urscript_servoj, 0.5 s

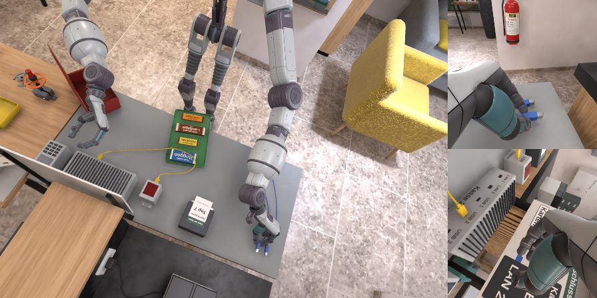R joints 64 48 -68 100 4 -34 -20, 853 -215 1017, 88 -36 -30, 33 93 -14, 31, tips 21 32 153, 30 84 154, 6 83 154. L joints 62 34 -46 45 7 -64 126, 905 611 842, 53 7 -84, 14 -99 0, 0, tips 21 -41 153, 25 -69 155, 8 -54 84. Torso joints 547. Base. Camera 1127 294 1992, -44 1 -90, -35 92 18
servoj([1.1189, 0.8382, -1.1856, 1.7387, 0.0777, -0.5893, -0.3445]) # right
rq_move(188) # right
set_thumb([0.021, 0.032, 0.153]) # right
set_index([0.030, 0.084, 0.154]) # right
set_middle([0.006, 0.083, 0.154]) # right
servoj([1.0845, 0.5972, -0.7992, 0.7906, 0.1200, -1.1191, 2.2001]) # left
rq_move(255) # left
set_thumb([0.021, -0.041, 0.153]) # left
set_index([0.025, -0.069, 0.155]) # left
set_middle([0.008, -0.054, 0.084]) # left
set_torso([0.547])
set_base([0.000, 0.000, 0.0000])

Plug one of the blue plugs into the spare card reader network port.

servoj([1.1170, 0.8378, -1.1860, 1.7376, 0.0769, -0.5886, -0.3437]) # right
set_thumb([0.022, 0.032, 0.153]) # right
servoj([1.0780, 0.6249, -0.7835, 0.8577, 0.1318, -1.1665, 2.1821]) # left
set_thumb([0.023, -0.048, 0.151]) # left
set_index([0.025, -0.062, 0.153]) # left
set_middle([0.009, -0.055, 0.079]) # left
set_base([0.000, 0.000, -0.0002])
